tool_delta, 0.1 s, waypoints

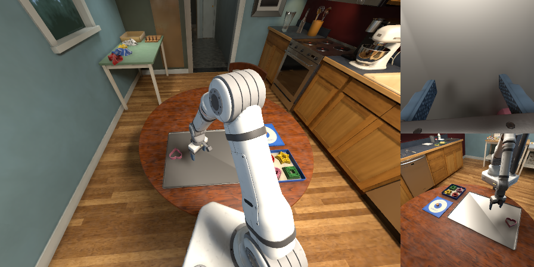R -10 691 445, 2 100 0, -68 1 -73, 82. Base. Camera 1517, 0 75 66, 100 0 0

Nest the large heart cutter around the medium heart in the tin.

R451530503499499504500 B500500500
